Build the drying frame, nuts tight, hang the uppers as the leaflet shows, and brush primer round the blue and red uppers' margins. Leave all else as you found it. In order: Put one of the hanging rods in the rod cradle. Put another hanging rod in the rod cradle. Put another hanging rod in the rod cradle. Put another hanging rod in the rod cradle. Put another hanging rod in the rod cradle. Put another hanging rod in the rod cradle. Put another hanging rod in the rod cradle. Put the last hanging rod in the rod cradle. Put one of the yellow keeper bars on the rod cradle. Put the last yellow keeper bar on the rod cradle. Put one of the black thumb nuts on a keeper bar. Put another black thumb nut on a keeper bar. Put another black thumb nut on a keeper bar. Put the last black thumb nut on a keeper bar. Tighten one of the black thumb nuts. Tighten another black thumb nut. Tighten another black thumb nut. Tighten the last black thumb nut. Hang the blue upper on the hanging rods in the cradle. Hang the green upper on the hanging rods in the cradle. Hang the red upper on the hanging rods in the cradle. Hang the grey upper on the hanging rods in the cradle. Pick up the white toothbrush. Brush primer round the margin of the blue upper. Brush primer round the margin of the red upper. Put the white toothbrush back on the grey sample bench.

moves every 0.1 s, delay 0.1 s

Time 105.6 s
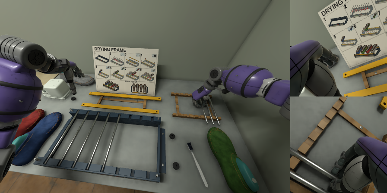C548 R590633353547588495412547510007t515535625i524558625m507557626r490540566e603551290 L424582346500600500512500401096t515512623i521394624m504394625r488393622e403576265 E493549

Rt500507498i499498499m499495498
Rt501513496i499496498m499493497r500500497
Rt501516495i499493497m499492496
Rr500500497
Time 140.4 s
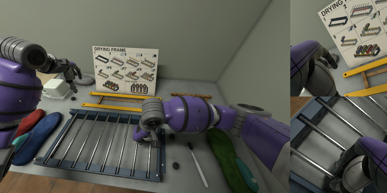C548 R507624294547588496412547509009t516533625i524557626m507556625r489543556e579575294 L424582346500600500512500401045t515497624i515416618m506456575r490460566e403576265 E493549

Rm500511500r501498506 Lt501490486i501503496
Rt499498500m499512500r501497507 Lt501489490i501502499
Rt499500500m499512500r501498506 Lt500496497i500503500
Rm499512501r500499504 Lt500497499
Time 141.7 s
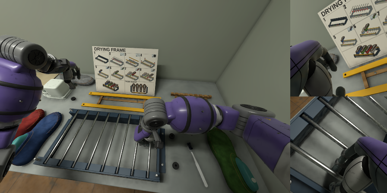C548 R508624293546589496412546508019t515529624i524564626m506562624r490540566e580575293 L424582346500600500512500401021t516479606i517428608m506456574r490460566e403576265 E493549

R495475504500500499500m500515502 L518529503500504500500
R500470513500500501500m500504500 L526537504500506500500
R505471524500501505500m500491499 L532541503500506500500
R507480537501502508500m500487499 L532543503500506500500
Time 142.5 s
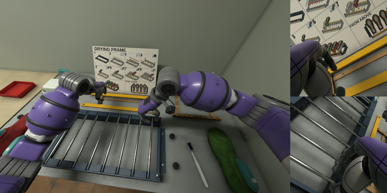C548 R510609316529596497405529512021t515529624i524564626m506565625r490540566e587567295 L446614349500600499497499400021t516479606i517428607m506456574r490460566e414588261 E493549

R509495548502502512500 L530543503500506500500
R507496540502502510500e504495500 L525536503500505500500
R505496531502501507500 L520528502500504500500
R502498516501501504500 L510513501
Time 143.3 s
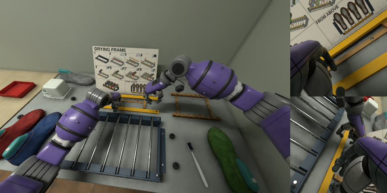C548 R513606338511599500402511516020t515529624i524564626m506564625r490540566e591564294 L460632350500600500487500401021t516479606i517428607m506456574r490460566e424594260 E493549

hold
L500508501
L500519501
L500523501
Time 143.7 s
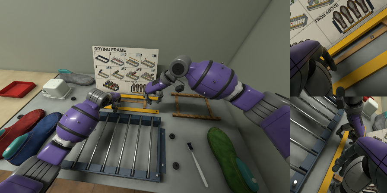C548 R513606338511599500402511516020t515529624i524564626m506564625r490540566e591564294 L460635350500600499488499401021t516479606i517428607m506456574r490460566e424594260 E493549

L500518500
L500511500
hold
hold
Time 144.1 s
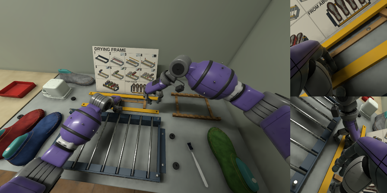C548 R513606338511599500402511516020t515529624i524564626m506564625r490540566e591564294 L460641351500600500488500401021t516479606i517428607m506456574r490460566e425596259 E493549

Lt501499500i500500501
Lt501495500i500504501
hold
Li500504501
Lt500498500i500504501
Lt500498500i500504501
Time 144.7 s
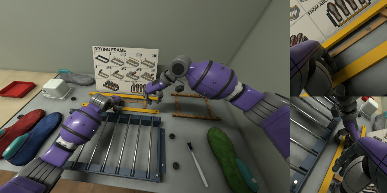C548 R513606338511599499402511516020t515529624i524564626m506564625r490540566e591564294 L460641351500600500488500401015t517474606i517432607m506456574r490460566e425596259 E493549

Lt500498500i500504501
Lt500503500i501504501
Li501504500
Lt500499500i500501500
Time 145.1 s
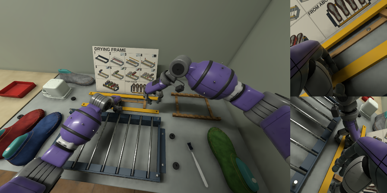C548 R513606338511599499402511516020t515529624i524564626m506564625r490540566e591564294 L460641351500600500488500401012t517473606i518436607m506456574r490460566e425596259 E493549

Lt500495499i500502499m500500499r500500498
Lt500492498i500504498m500500497r500500497
Lt501493498i501505498
Lt501493498i501507498m500500497r500500497
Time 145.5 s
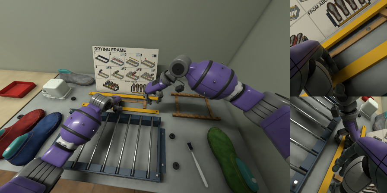C548 R513606338511599499402511516020t515529624i524564626m506564625r490540566e591564294 L460641351500600500488500401011t517472606i518437607m506456573r490460565e425596259 E493549

R500500501 Lm500500497r500500497
R499494508500500502500 L499492499m500500497
R499486517501500505500 L499477499m500500497r500500497
R498478525502501508500 L500462497
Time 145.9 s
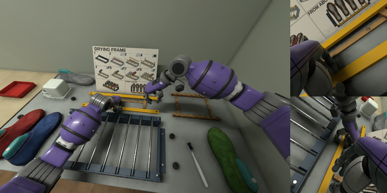C548 R513605339510599499402510516020t515529624i524564626m506564625r490540566e590564294 L460640350500600499487499401010t517471607i518437608m506456569r490460561e425596258 E493549

R497472531502502510500 L500454489i502508496m500500497r500499497
R497473530501502509500 L500451480
R498478525501501508500 L499453473e483493495
R499487515501501505500 L498464465500499500500m500500497r500499498e482496488
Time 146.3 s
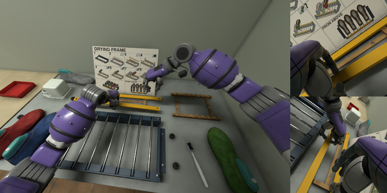C548 R511595351497600501402497518020t515529624i524564626m506564625r490540566e587562298 L460622346500600500488500401010t518471607i518437608m506456566r490459558e421594258 E493549

R499495506 L498479458
R500499501 L499495464
L499507479m500499499r500499499
L500510492
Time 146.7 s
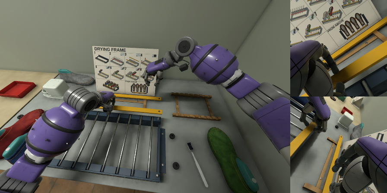C548 R511591355493600502402493519020t515529624i524564626m506564625r490540566e586561299 L459612331500600501488501401010t518471607i519437608m506456563r490458556e414593251 E493549

L501505498
hold
hold
L500502499500500498500
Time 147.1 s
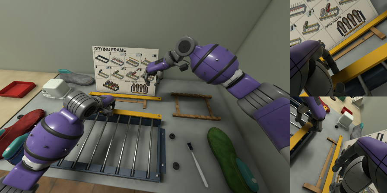C548 R511591355493600502402493519020t515529624i524564626m506564625r490540566e586561299 L459615328500600500489500401010t518471607i519437608m506455563r490457556e414594248 E493549

L499505499500500497500
L499507500501500497500
L500506500501500497500
L500503499
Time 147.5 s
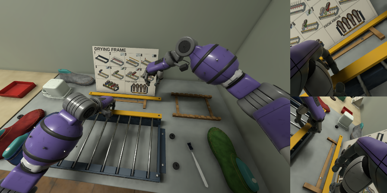C548 R511591355493600502402493519020t515529624i524564626m506564625r490540566e586561299 L459617328503600501488501401010t518471607i519437608m506455563r490457556e413595246 E493549

hold
hold
hold
L500500501501500500500
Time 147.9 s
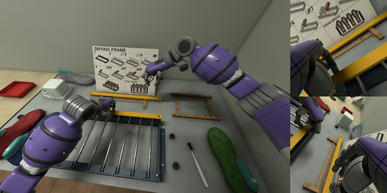C548 R511591355493600502402493519020t515529624i524564626m506564625r490540566e586561299 L459618328505600501489502401010t518471607i519437608m506455563r490457556e413595245 E493549

L499502502
L499504502501501500500
L500505501
L500506500
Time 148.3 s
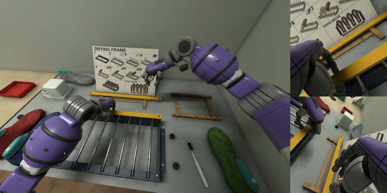C548 R511591355493600502402493519020t515529624i524564626m506564625r490540566e586561299 L459619329505600502488503401010t518471607i519437608m506455563r490457556e413595245 E493549

L500507500
L500509500
L500510499
L500507499t499495497
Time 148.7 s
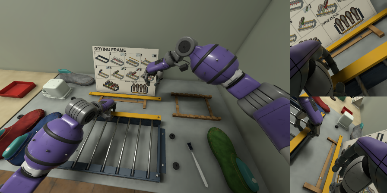C548 R511591355493600502402493519020t515529624i524564626m506564625r490540566e586561299 L459622329505600502488503401010t518471607i519437608m506455563r490457556e413596243 E493549

hold
hold
L500501500t499497499i500504498
Lt501500500i500501500
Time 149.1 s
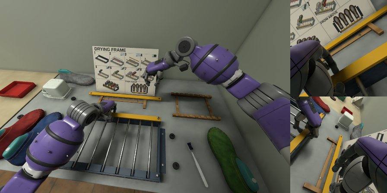C548 R511591355493600502402493519020t515529624i524564626m506564625r490540566e586561299 L459624329505600502488503401010t518471607i519437608m506455563r490457556e413596242 E493549

Lt500501500i500499500
Lt500502500i500498500
Lt500503500i500498499
L500500500t500504500i500497500
Lt499507501i499492500m500501504r500501504
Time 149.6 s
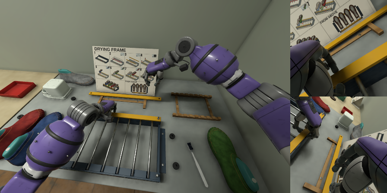C548 R511591355493600502402493519020t515529624i524564626m506564625r490540566e586561299 L459624329505600502488503401014t518474607i518434608m506455563r490457556e414596242 E493549

Lt499505500i499493500m500501506r500503506
Lm500500506r500502508
Li499499499m500500506
Lt500499499m500500506r500500504
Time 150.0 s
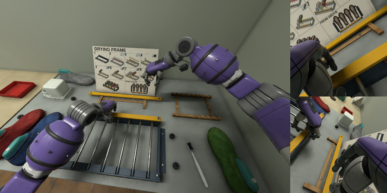C548 R511591355493600502402493519020t515529624i524564626m506564625r490540566e586561299 L459624329505600502488503401023t517479607i517427608m506456568r490460562e414596242 E493549

hold
L500494500r500500502
L500485500m500500501
L500478500
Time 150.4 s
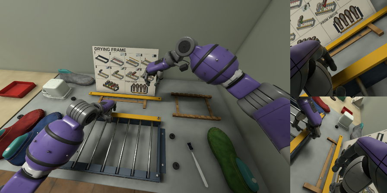C548 R511591355493600502402493519020t515529624i524564626m506564625r490540566e586561299 L459622329505600502488503401022t517479606i517427607m506456574r490460566e413596243 E493549

L500477500
L500482500
L500491500
hold
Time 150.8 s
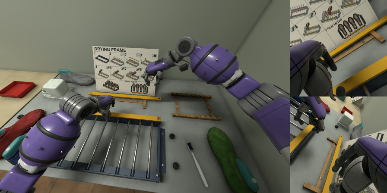C548 R511591355493600502402493519020t515529624i524564626m506564625r490540566e586561299 L459614329505600503488503401021t517478606i517427607m506456574r490460566e413594246 E493549

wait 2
Lt500501501i500499502m500500501
Lt501505509i500492511m499499512
Lt502517516i501480517m499486535
Lt500527516i505472514m499463547
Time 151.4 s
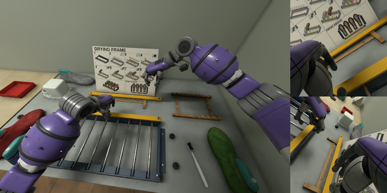C548 R511591355493600502402493519020t515529624i524564626m506564625r490540566e586561299 L459614329505600502488503401027t517481611i516422615m506457581r490460566e413594246 E493549

Lt498527509i507477506m501443538
Li505488500m501456518
Lt498508499i503496499m501472502
Lt499503499m501487499
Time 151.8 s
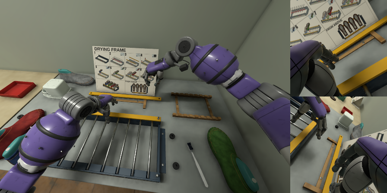C548 R511591355493600502402493519020t515529624i524564626m506564625r490540566e586561299 L459614329505600502488503401096t516510624i523395624m506403626r490460566e413594246 E493549

hold
Lt500498501i501501501m500501500
L501497506t500493501i500506501m500509500
L503493516t500489501i500511501m500512500
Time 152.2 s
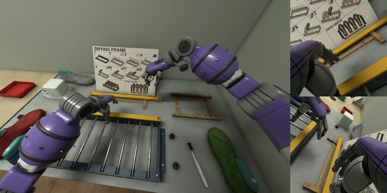C548 R511591355493600502402493519020t515529624i524564626m506564625r490540566e586561299 L459614329505600502488503401096t515511623i524395625m506396625r490460566e413594246 E493549

L505497529499499501500t500487501i500513501m500512500
L507507542i500512500m500512500
L508515549500500502500i500511500m500512500
L509517550500500502500t500497498i500510500m500512500
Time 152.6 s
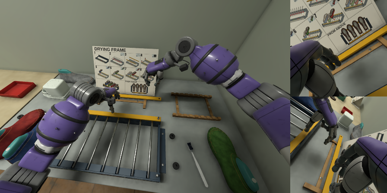C548 R511591355493600502402493519020t515529624i524564626m506564625r490540566e586561299 L461615343504600501488501401070t515497626i524411626m506411625r490460566e418593257 E493549

L509517550t500492499i500511500m500512500
L508517551500500501500t500490500i500511500m500512500
L507516547500500502500t500489500i500511500m500505500
L506513539t500489500i500506500m500505500
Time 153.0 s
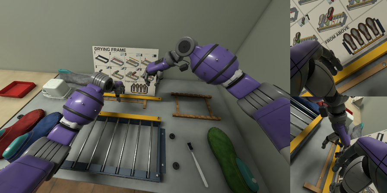C548 R511591355493600502402493519020t515529624i524564626m506564625r490540566e586561299 L465622364501600499488500401048t515489625i524424626m506426626r490460566e429589272 E493549

L504508525t500490500i500504500
L502504511t500499499i500503499m500504499
Lt500495499i500505499m500505499r500500498
Lt500497500i501500500m500501500r500501500
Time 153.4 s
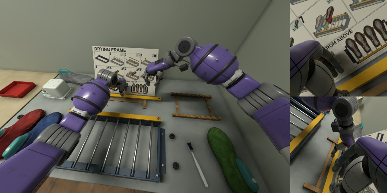C548 R511591355493600502402493519020t515529624i524564626m506564625r490540566e586561299 L466625373500600500488500401035t515480624i524430625m506430625r490460566e436584280 E493549

Lt500495500i500501500m500501500r500500499
Lt500500501i500498500m500498500r500500501
Lt499500500m500498500
Li500498500
hold
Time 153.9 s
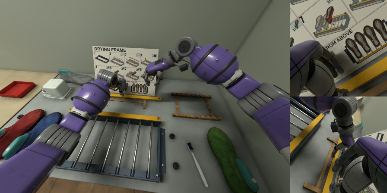C548 R511591355493600502402493519020t515529624i524564626m506564625r490540566e586561299 L466625373500600500488500401032t515477624i524430625m506430625r490460566e436584279 E493549

hold
L500510500
L500521500499499500500
L501522500
L500515500
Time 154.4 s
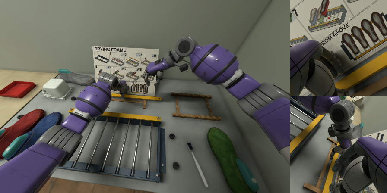C548 R511591355493600502402493519020t515529624i524564626m506564625r490540566e586561299 L466631373500600499489499401032t515477624i524430625m506430625r490460566e437585279 E493549

L500508500
hold
L500501500
hold
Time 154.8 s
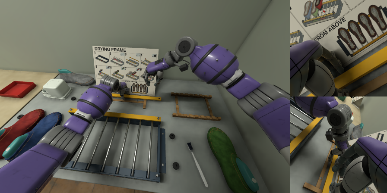C548 R511591355493600502402493519020t515529624i524564626m506564625r490540566e586561299 L466634373500600499489499401032t515477624i524430625m506430625r490460566e438585279 E493549

Lt500497500i500502500m500502500
Lt500495500i500504500m500504500
Lm500504500
Lt500496500i500504500m500504500
Lt500496500i500504500m500504500
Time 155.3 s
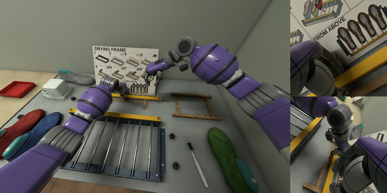C548 R511591355493600502402493519020t515529624i524564626m506564625r490540566e586561299 L466634373500600499489499401025t515473624i524433625m506433625r490460566e438585279 E493549

Li500504500m500505500
Lt500499500i499500500m500501500
Lt501493498i499502499m500503498r500500499
Lt501486496i499505498m500505497r500500497
Lt502483495i499507498m499507497
Lr500500497
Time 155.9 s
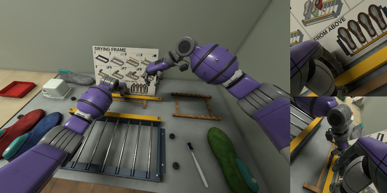C548 R511591355493600502402493519020t515529624i524564626m506564625r490540566e586561299 L466634373500600499489499401020t515470624i523435625m507435625r490460565e438585279 E493549

Li499508498m499508497r500500497
L500497500
L500486500r500500497
L500473501t501484495r500500497
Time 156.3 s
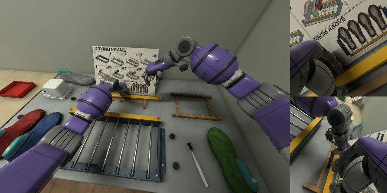C548 R511591355493600502402493519020t515529624i524564626m506564625r490540566e586561299 L466633373500600499489499401019t515470624i523436625m506436625r490460561e438585279 E493549

L500461501
L500453500r500499498e490488508
L500451500
L500451500
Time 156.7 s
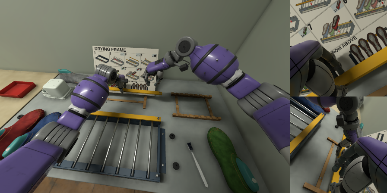C548 R511591355493600502402493519020t515529624i524564626m506564625r490540566e586561299 L466616373500600500489500401019t515470624i523436625m506436625r490459558e435582281 E493549

L500459500r500499499
L500467500
L500482500
Lr500499499
